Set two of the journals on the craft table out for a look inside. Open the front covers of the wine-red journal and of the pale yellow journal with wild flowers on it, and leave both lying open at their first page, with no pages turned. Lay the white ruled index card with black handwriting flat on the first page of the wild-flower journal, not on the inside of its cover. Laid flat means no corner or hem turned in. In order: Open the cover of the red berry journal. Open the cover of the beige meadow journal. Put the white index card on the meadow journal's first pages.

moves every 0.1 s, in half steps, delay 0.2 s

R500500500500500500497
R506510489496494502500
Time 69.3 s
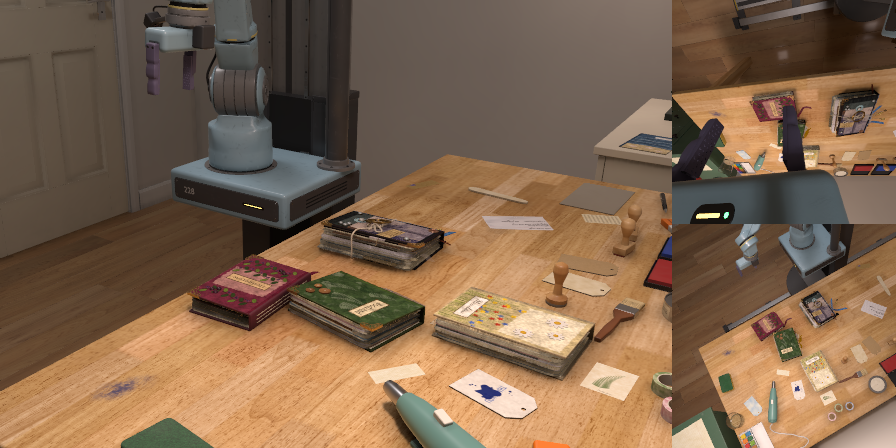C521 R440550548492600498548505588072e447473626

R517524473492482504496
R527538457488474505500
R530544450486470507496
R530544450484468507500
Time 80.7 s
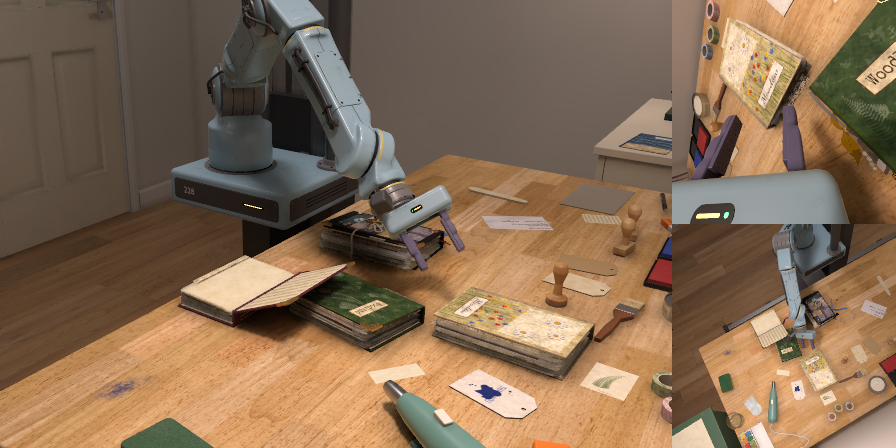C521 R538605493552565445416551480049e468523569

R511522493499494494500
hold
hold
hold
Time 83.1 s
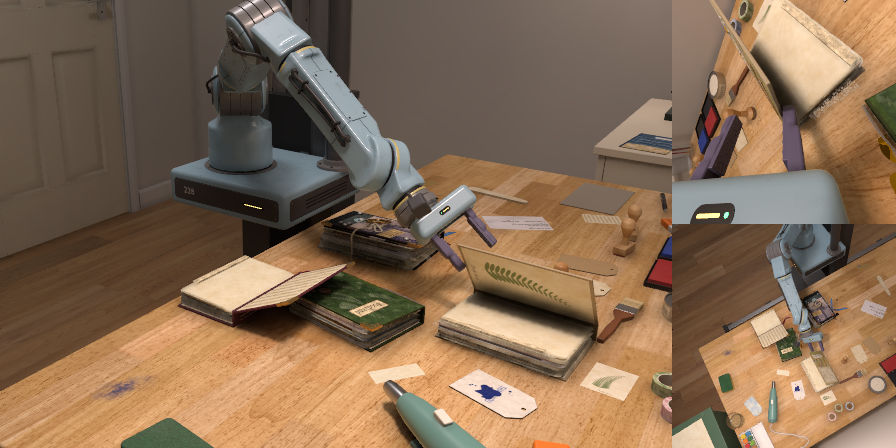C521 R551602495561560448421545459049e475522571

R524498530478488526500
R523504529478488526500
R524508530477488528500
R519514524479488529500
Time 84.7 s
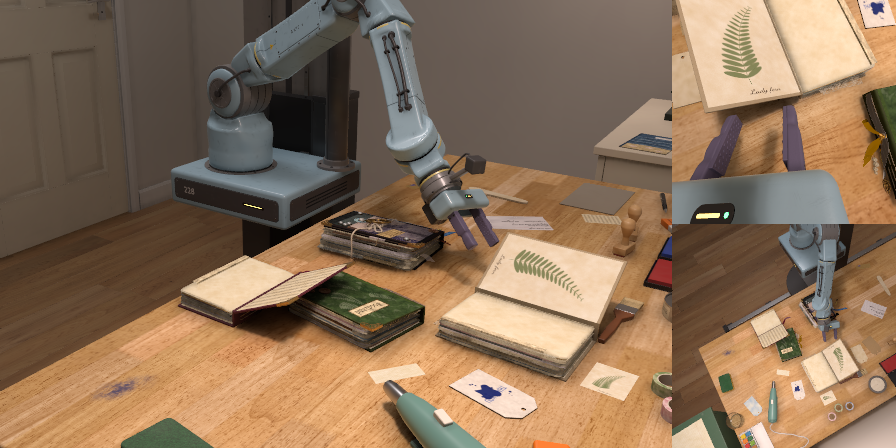C521 R557604514543564436427482434049e514514602

R499482514500498500500
R502464533500494500505
R517464558503484500500
R535482575507476501510
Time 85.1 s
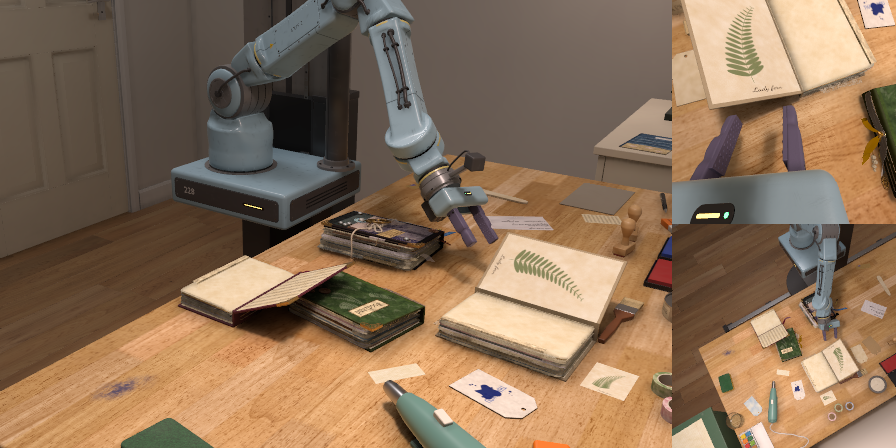C521 R557600518544563437429482432049e512510604

R546492586507470501500
R550500590508468499505
R555508591508468499500
R554510588507468501504
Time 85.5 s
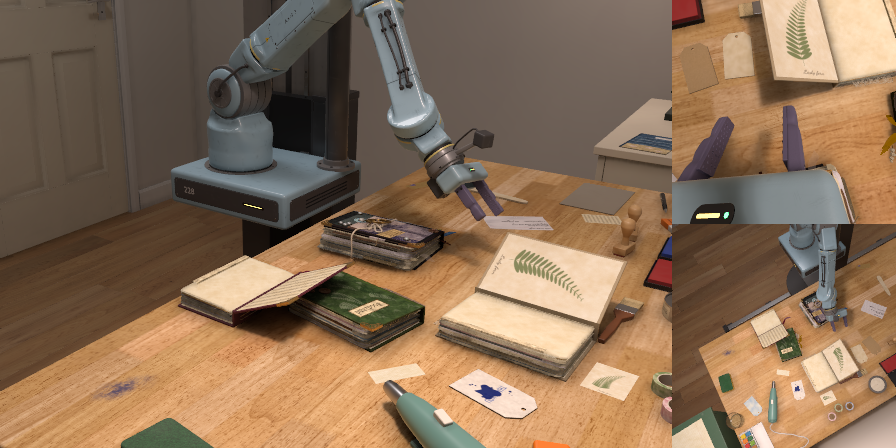C521 R566598536556567451444486418063e508503608

R557510591507468501500
R553510590510468500505e488498490
R552512589510468500500e488502483
R553516587507468501500e495508483
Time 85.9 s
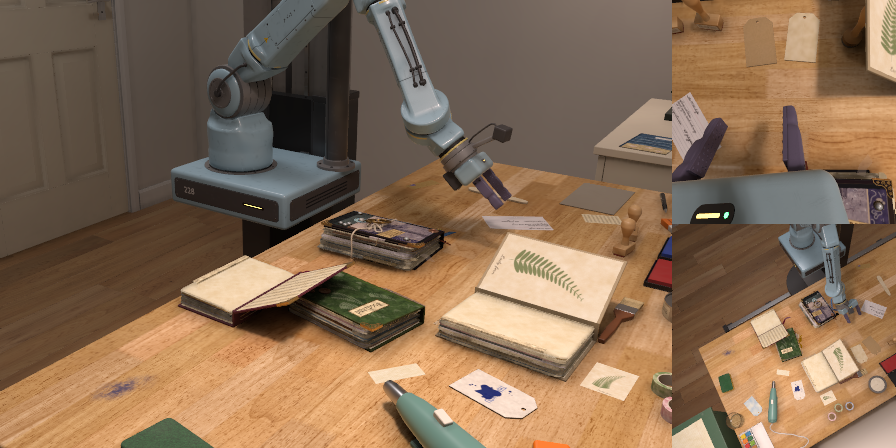C521 R578600555565569469465491407072e507502608

R556522587507468501500e505518484
R555528584508468499500
R550534575508470499500
R543540561507474501500
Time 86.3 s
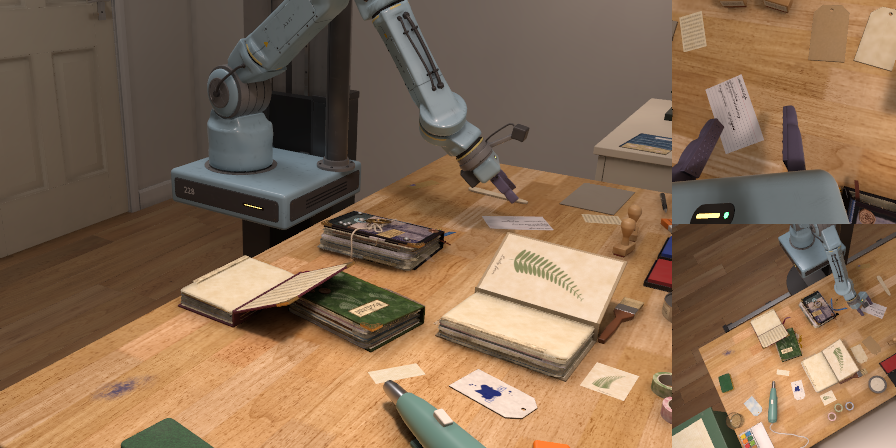C521 R589604574570570489488496401072e507505605

R534540543504482501500
R524534527503490500500
R513520513
hold
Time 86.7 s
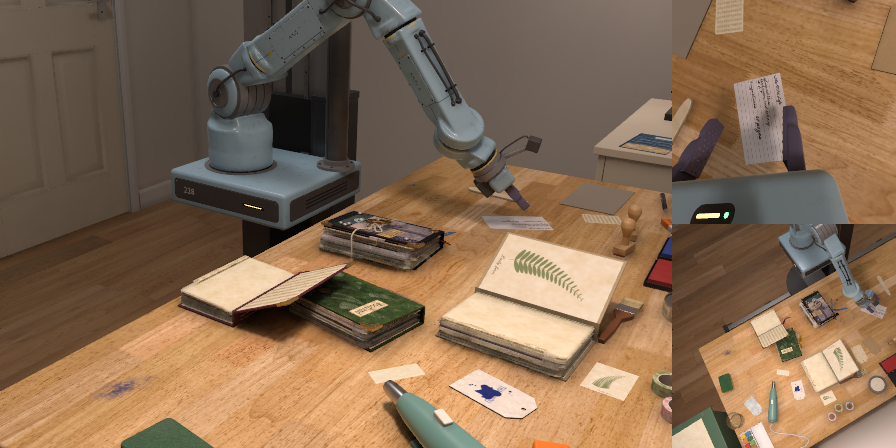C521 R597613585571571502502500400072e512513602

R500500500
hold
R500504500
R498516499
R498530499497500500500
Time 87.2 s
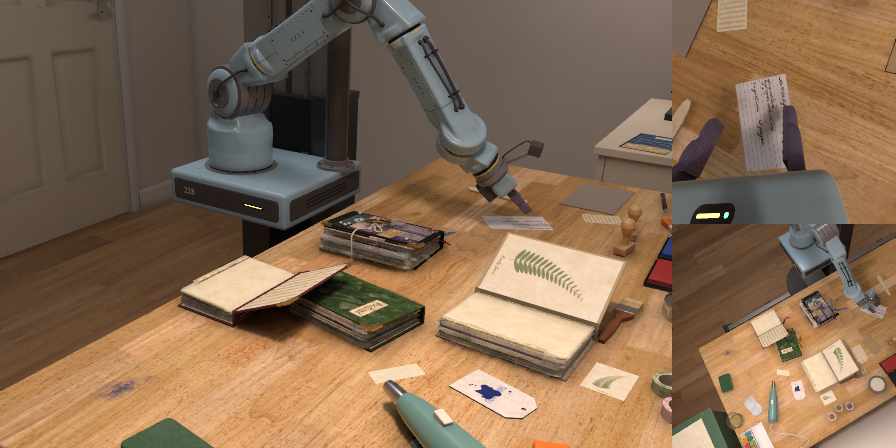C521 R597613585571571502503500400072e513513602

R500534500
R500532500
R500526497
R500520500
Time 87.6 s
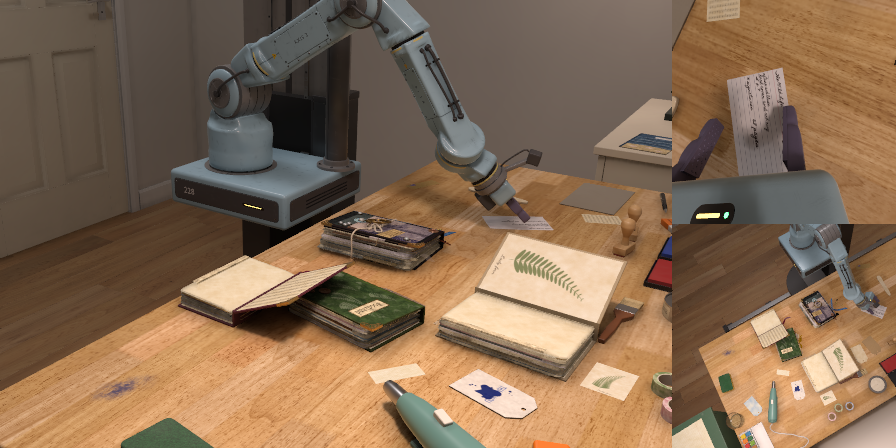C521 R597619585571571501503499400072e517517602

R500512500
R500512500
hold
hold
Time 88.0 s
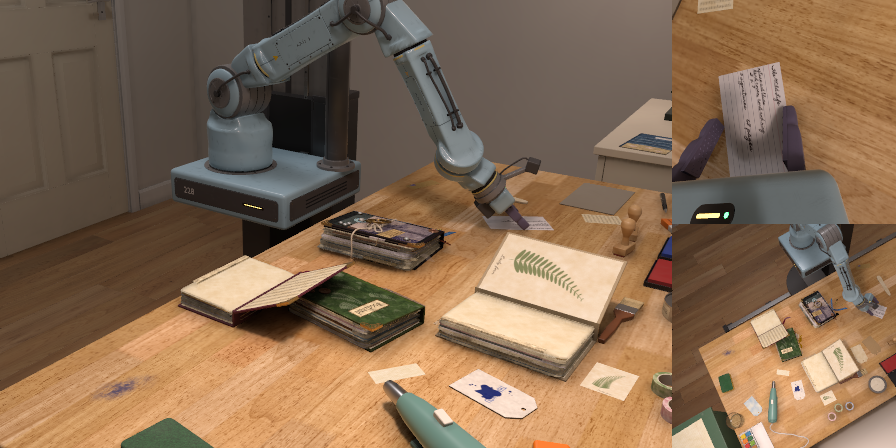C521 R597622585571570502503500400072e517519602

hold
R500512500499500502490
hold
hold
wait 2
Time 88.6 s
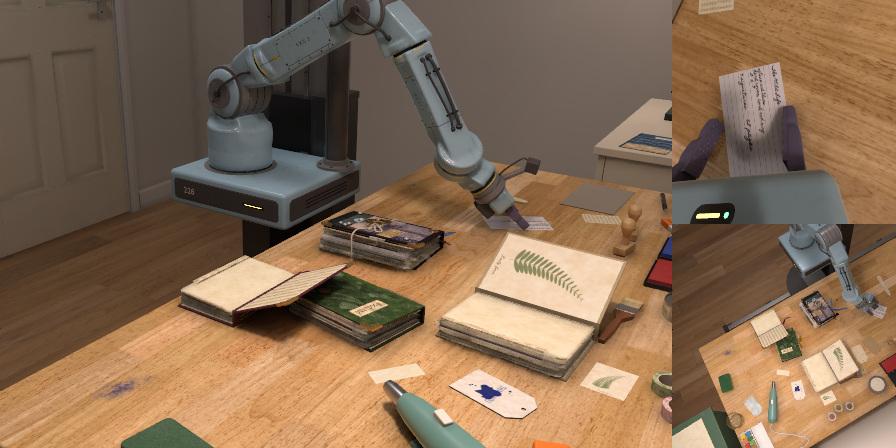C521 R597622585572570502503500400072e517519602

hold
hold
hold
hold
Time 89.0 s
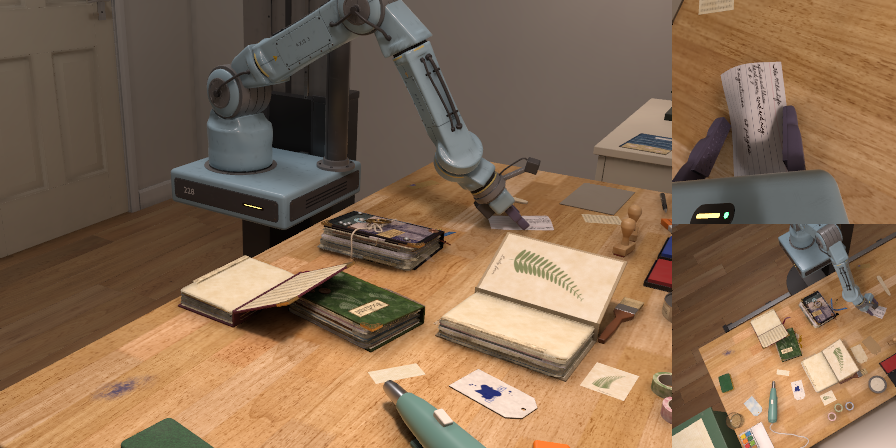C521 R597622585572570502503500400063e517519602

R500506500
R500502500500500503500
hold
R500502500
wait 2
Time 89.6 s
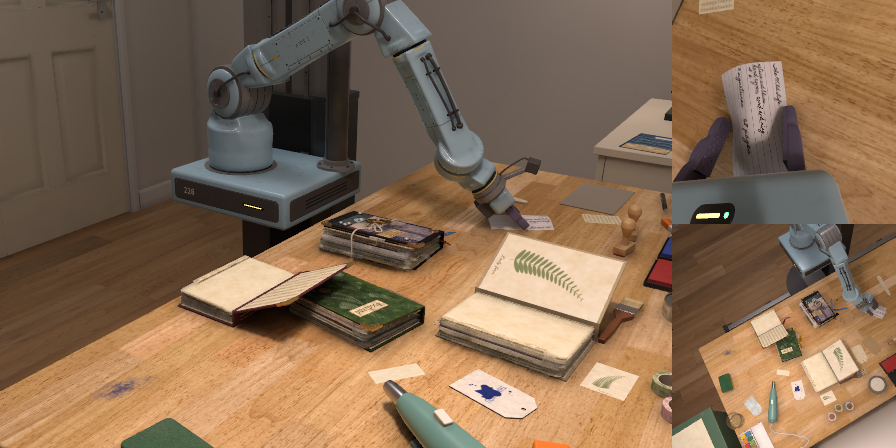C521 R597622585571570502503501400062e517518601

hold
R500502500499500502494
R500500500
hold
hold
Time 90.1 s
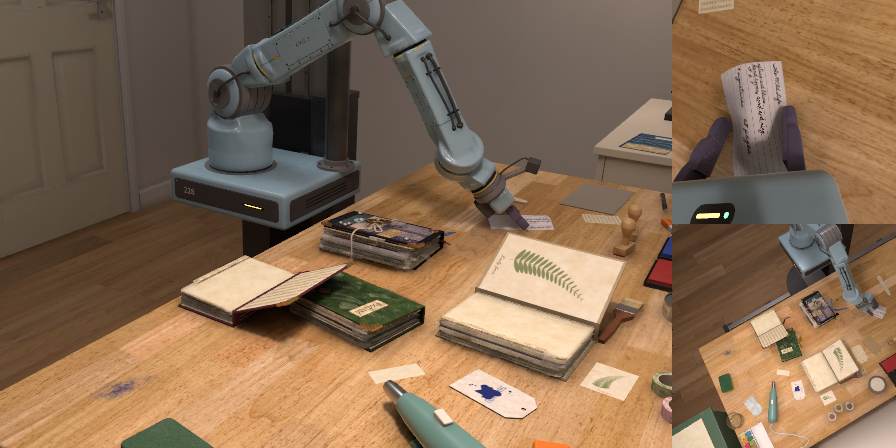C521 R597621585571571502503500400058e517518602

R500502500500500500495
hold
hold
R500502500499500502487
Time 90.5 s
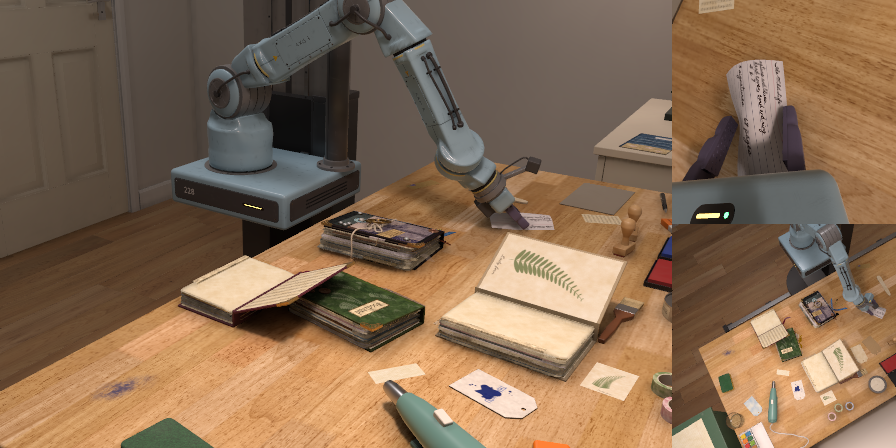C521 R597621585571570502503500400052e517518602

hold
hold
R501502498500500500500
R500498500
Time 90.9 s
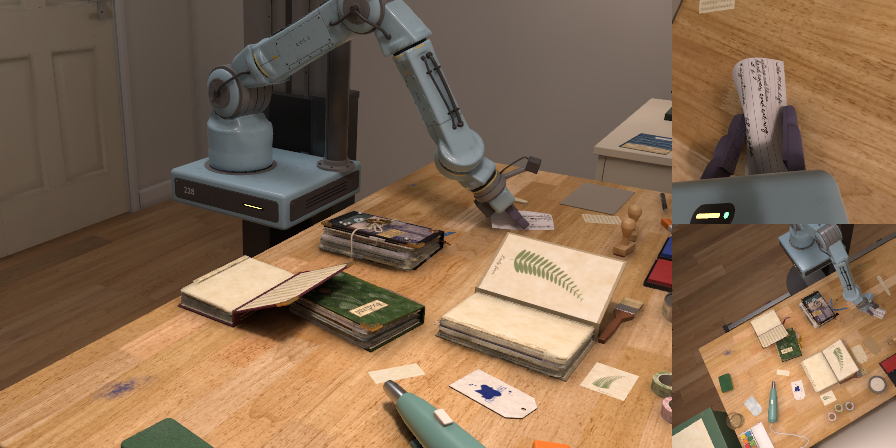C521 R597621585571571502503500400040e517518602

R500484500
R500466500
R498444499
R498432499
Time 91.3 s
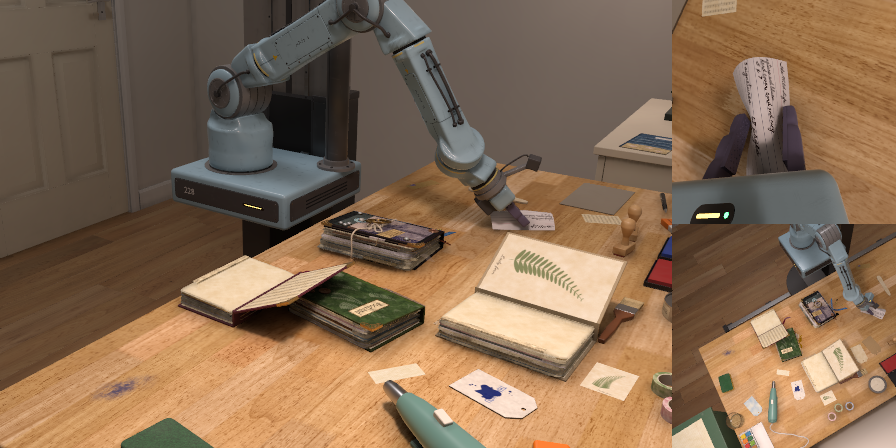C521 R597618585571571502503500400039e515516602

R499422494
R499422492
R497416485
R495422481
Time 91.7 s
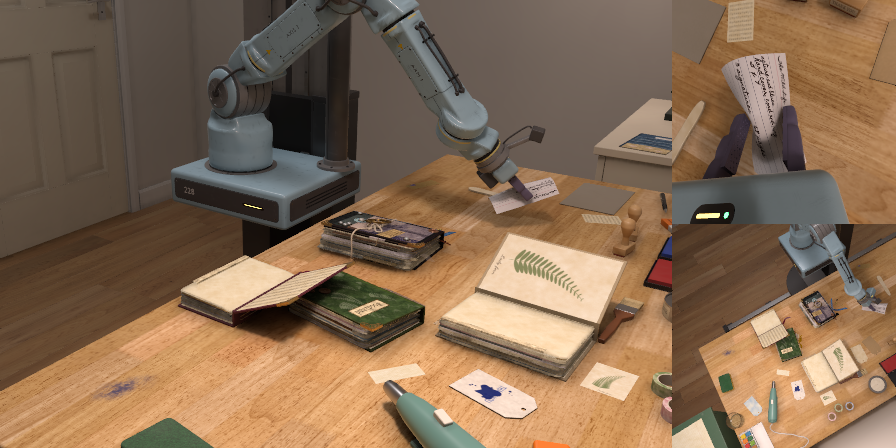C521 R597602584571571502503500400039e506507602

R493436474
R492452472
R494474479
hold
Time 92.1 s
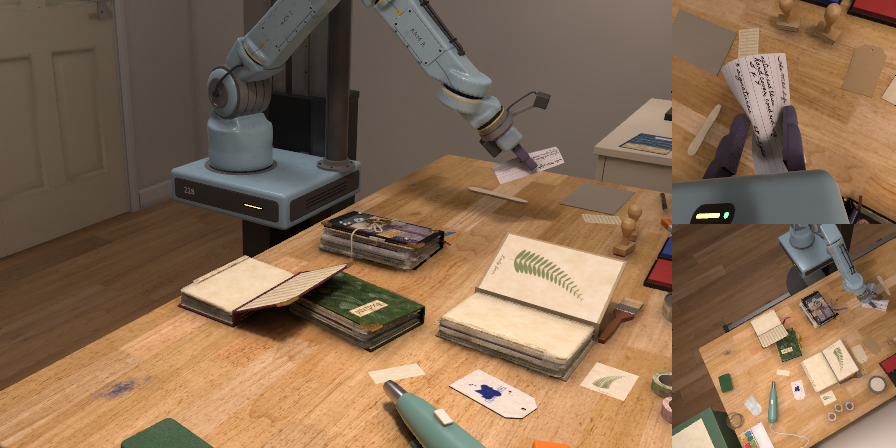C521 R595588578570571502503500400039e503499608

hold
hold
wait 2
B502500500
B504500500
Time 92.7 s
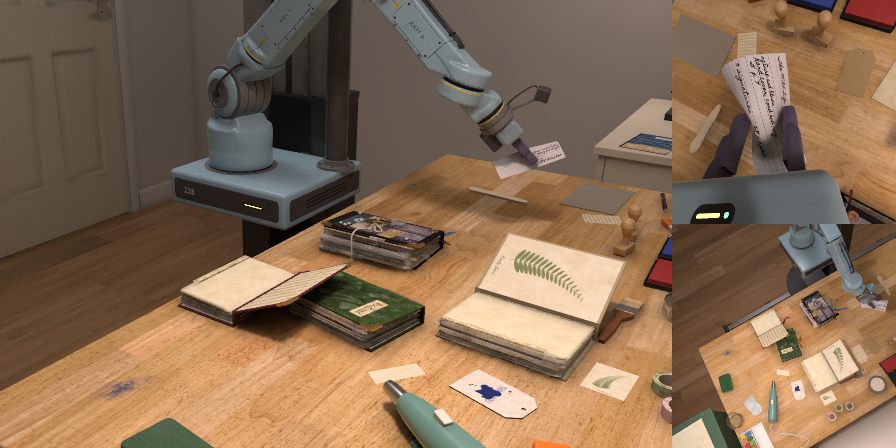C521 R595587577570571502503500400039e503499608

B505500500
B506500500
B507500500
B508500500
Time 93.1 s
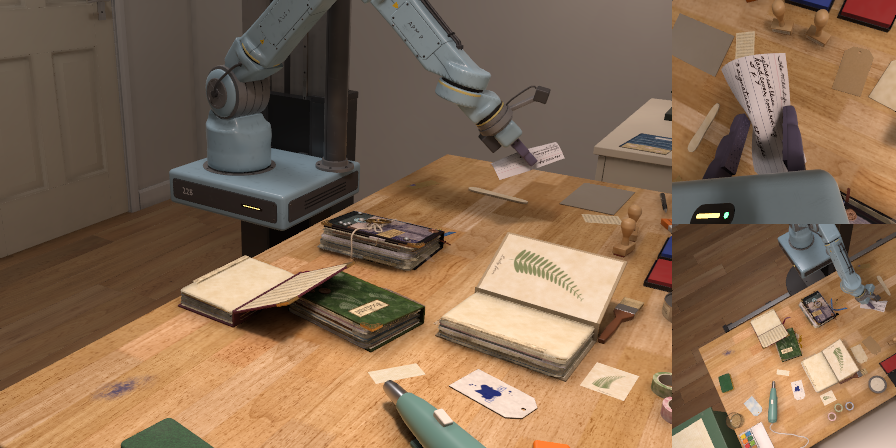C521 R594587576570571502503500400039e502499607

B508500500
B509500500
B510500500
B510500500
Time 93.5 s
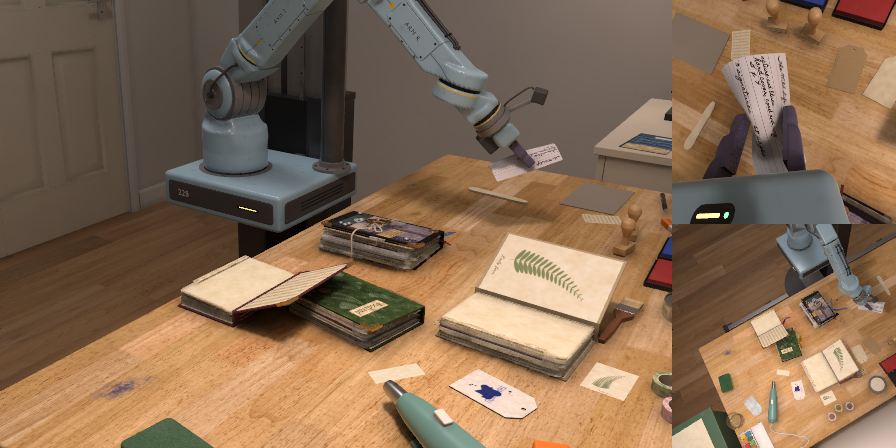C521 R592587573570571502503500400039e500499604

B511500500
B510500500
B510500500
B510500500
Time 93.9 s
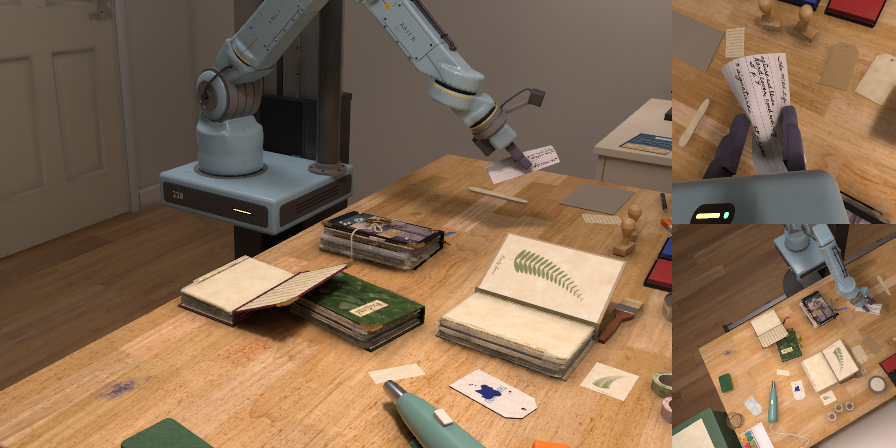C521 R589587569570571502503500400039e498499600

B510500500
B509500500
B507500500
B506500500
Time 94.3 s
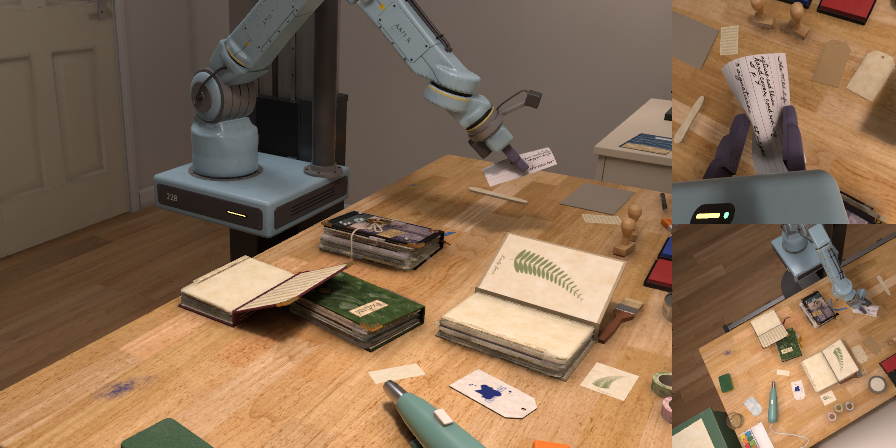C521 R587587565570571502503500400039e495499596

B505500500
B505500500
hold
B502500500
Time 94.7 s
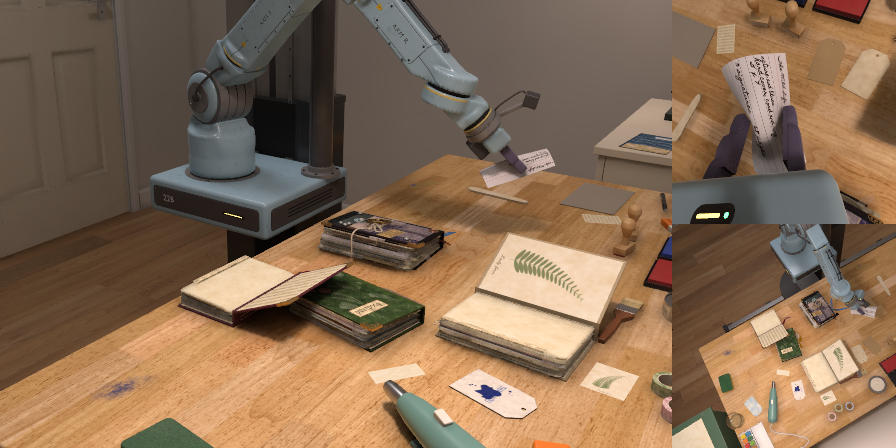C521 R586587563570571502503500400039e494499594

B502500500
B509500500
B519500500
B529500499
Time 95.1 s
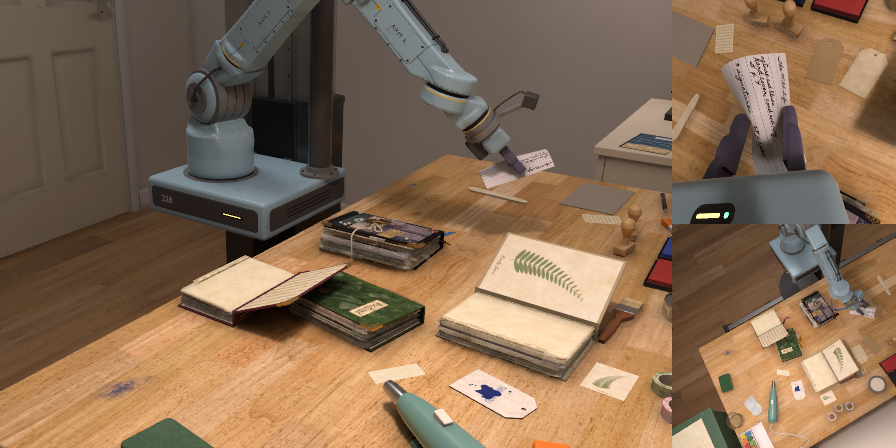C521 R585587562570571502503500400039e493499593

B539500499
B548500500
B555500500
B560500500
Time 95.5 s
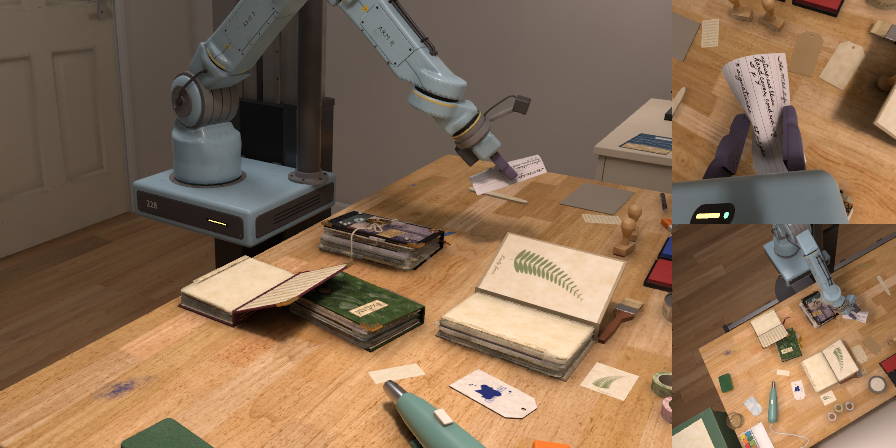C521 R576587549570571502503500400039e485499580

B563500500
B564500500
B565500499
B564500499
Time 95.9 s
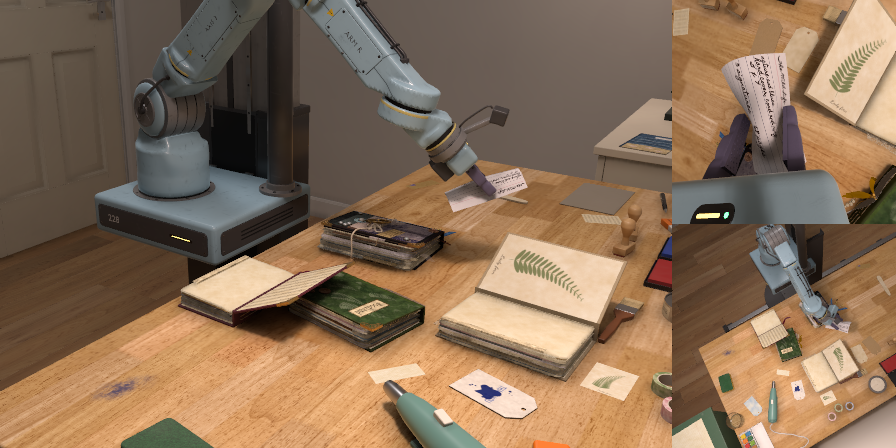C521 R562587526570571502503500400039e470499557

B561501500
B554501500
B547500500
B540500500
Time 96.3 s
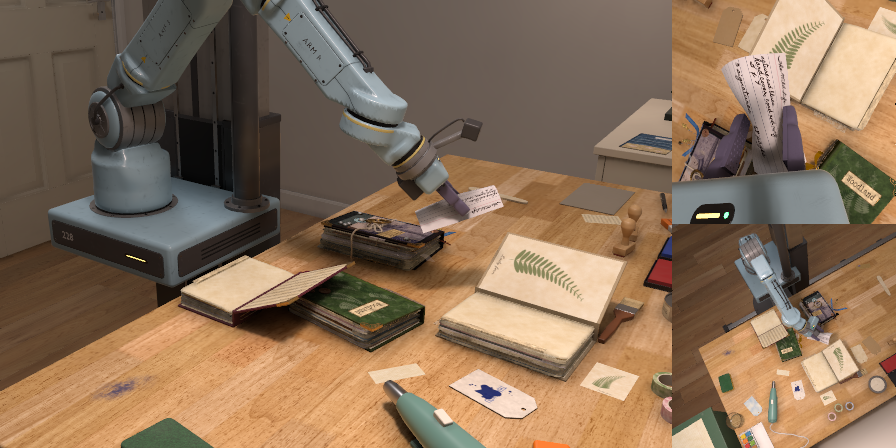C521 R547587503570571502503500400039e455499534

B533500500
B522500499
B511500500
hold
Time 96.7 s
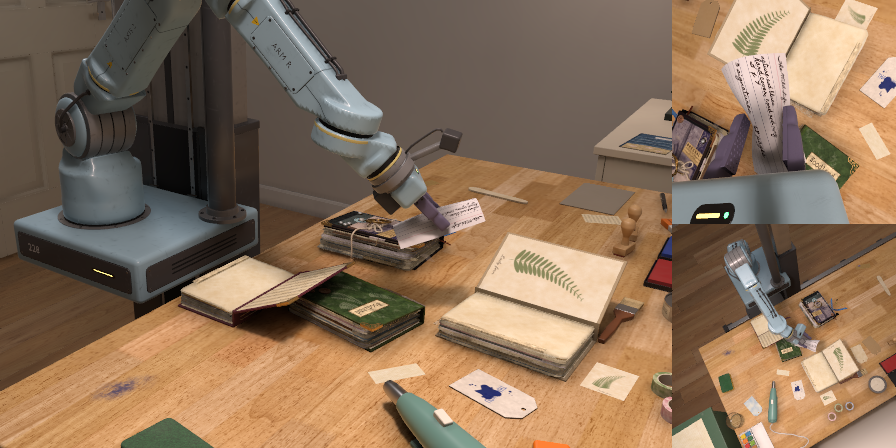C521 R539587491571571502503500400039e447499522

hold
hold
hold
hold
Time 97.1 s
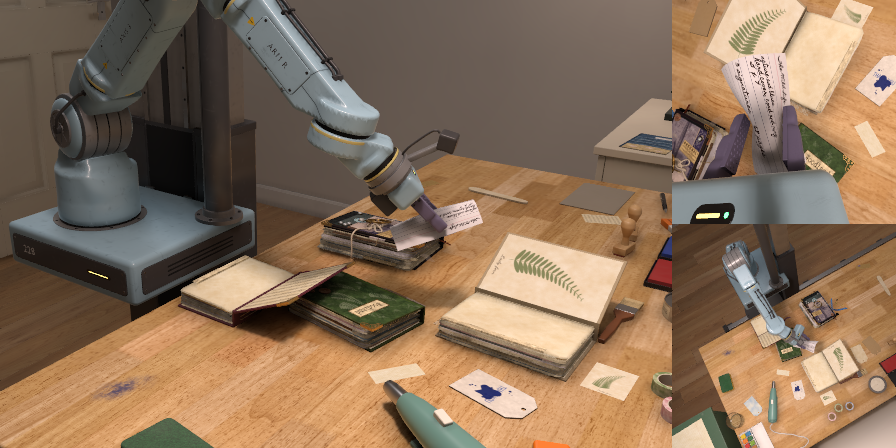C521 R539587490570571502503500400039e447499522

Re495502493
Re487504481
Re482506475
R500500500e482506472
Re483506473
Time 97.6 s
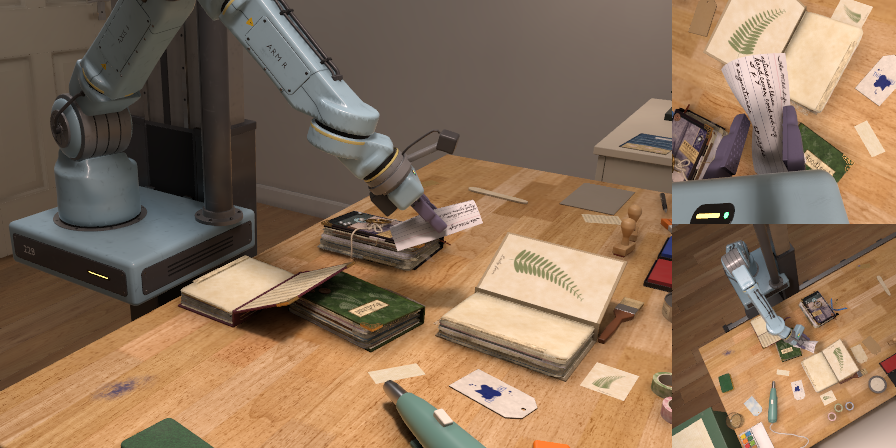C521 R539587490570571502503500400039e445500518

Re483506476
Re485508477
Re485508480
Re487508481
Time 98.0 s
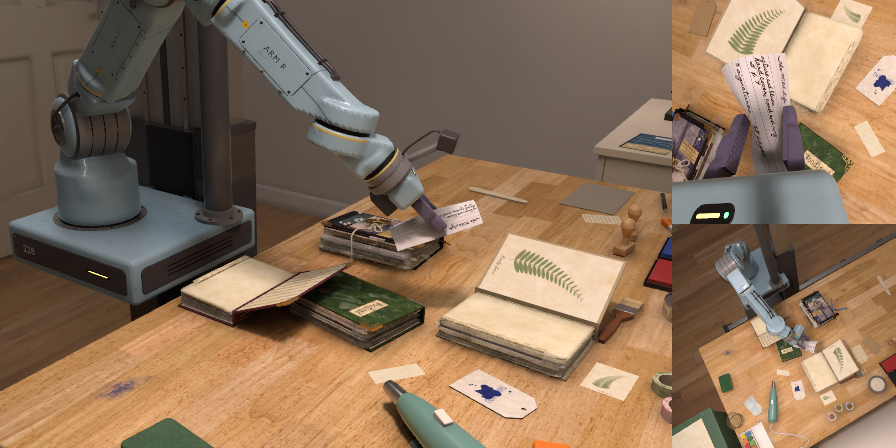C521 R539587490570571502503500400039e441501513

Re488508483
hold
Re491506485
R509504492500508500500
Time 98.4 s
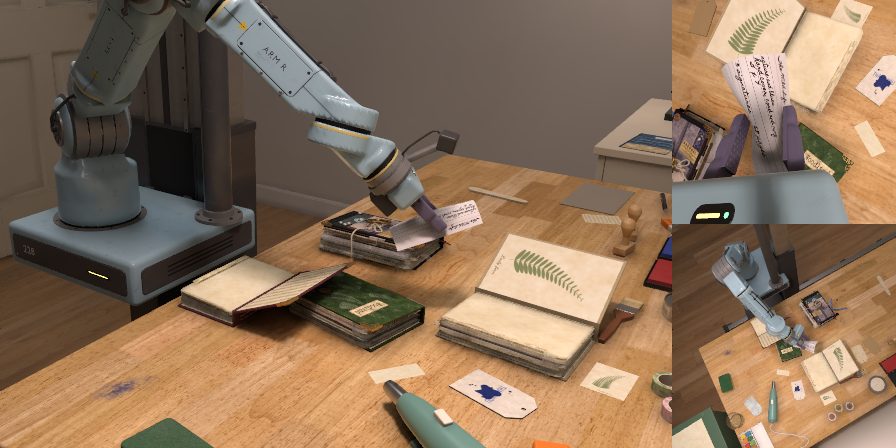C521 R539587490570571502503500400039e439503510

R526512475500520500500
R538518466497528500500
R540520460497532500500
R540520458497534500500
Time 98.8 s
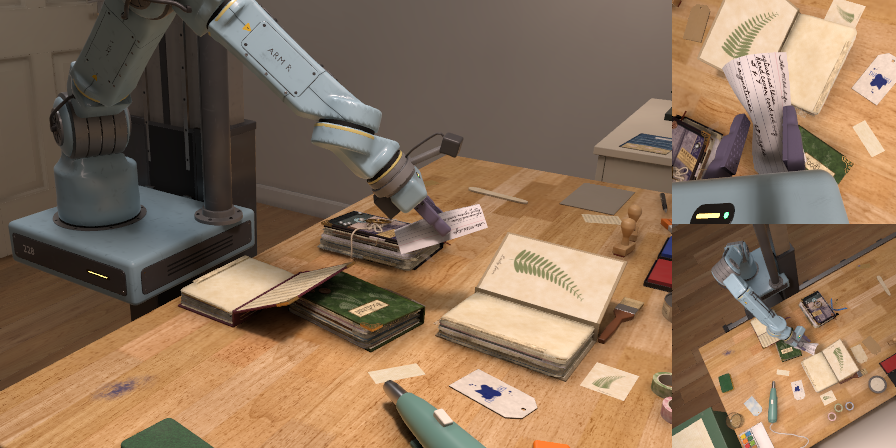C521 R542588487570571495493500400039e444505512

R541522459497536500500
R539522462497536500500
R537524461497536500500
R536528462497534500500
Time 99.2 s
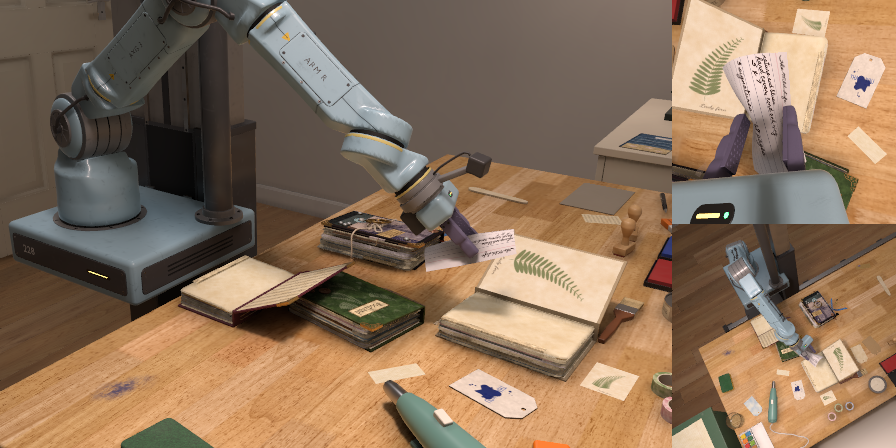C521 R551593478566571476468498405039e460510522

R535532464497534500500
R532534470497528500500
R529534477498516499500
R517524485498508499500
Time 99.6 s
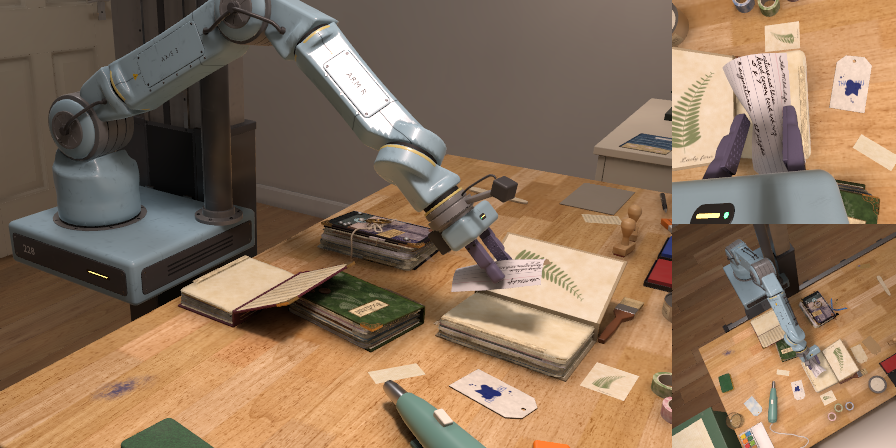C521 R558600470558571460446496416039e476522536

R504512493
R502502501
hold
hold
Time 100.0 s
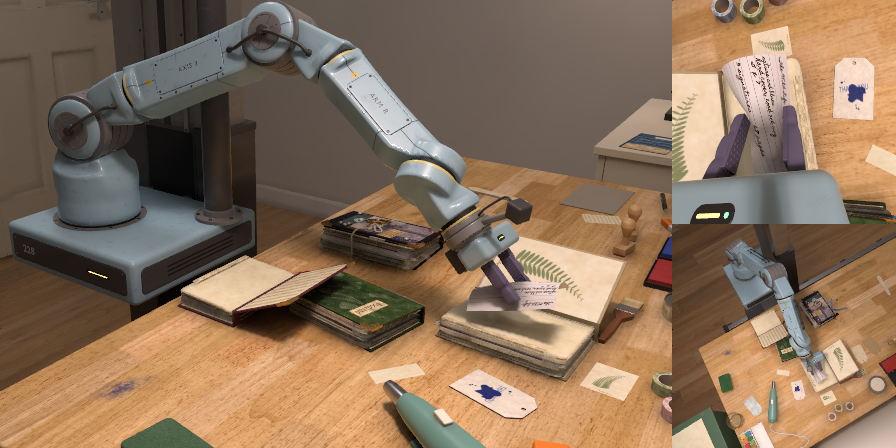C521 R562604468556570456441496419039e479528537

R500510500
R500526500
R501536498
R500534500
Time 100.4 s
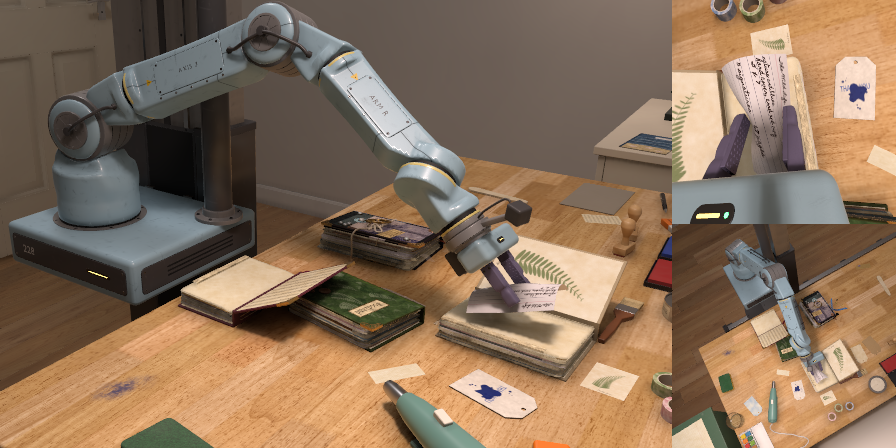C521 R562607468556570456442495419039e480529536

R500528500
R500524500
R500516500
R500506500
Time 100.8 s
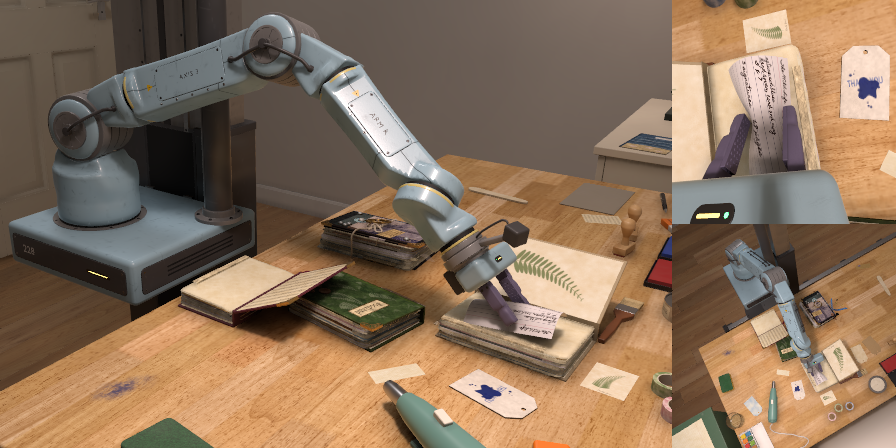C521 R562613468556570456442496419039e480532534

hold
R500502500
R500502500500500500513
hold
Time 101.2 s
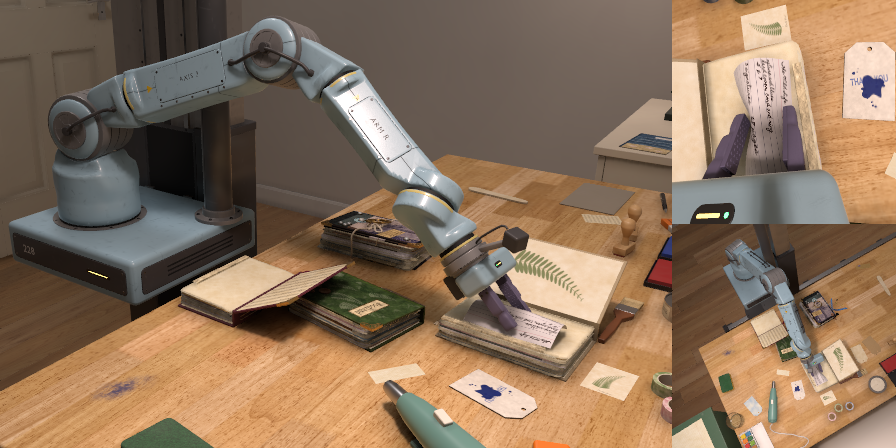C521 R562614468556570456442496419039e480533534

hold
hold
R500500500500500500520
hold
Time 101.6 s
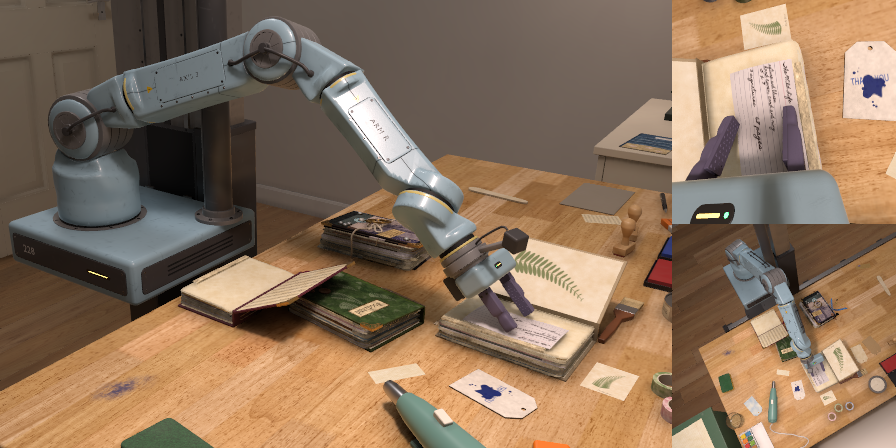C521 R562614468556570456441496419052e480533534

hold
hold
hold
R499488502
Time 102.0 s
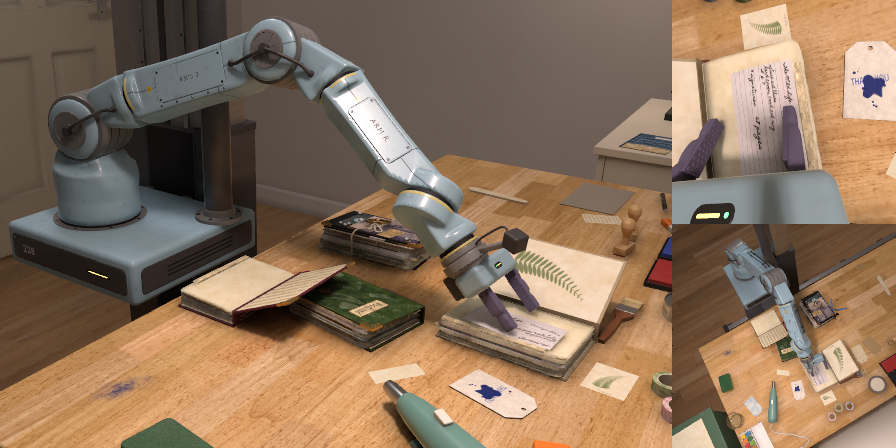C521 R562614468556570456441496419072e480533534

R495472503
R487456510
R479444516
R467434527
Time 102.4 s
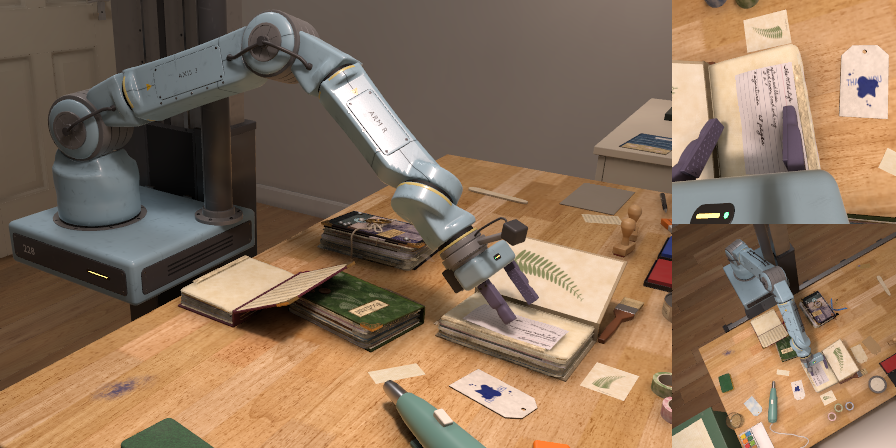C521 R560609469556570456442496419072e479528535

R453434539
R441444547
R435454548
R441466544
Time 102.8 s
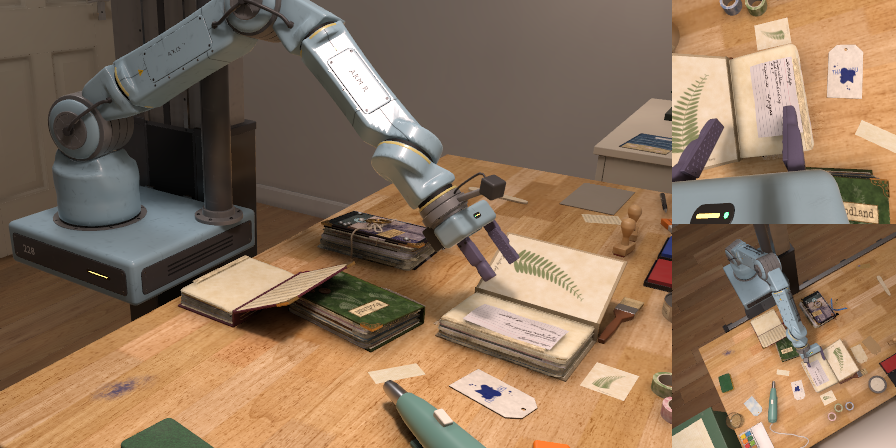C521 R551595477556570456442496419072e470511539

R450474539
R466484526
hold
hold
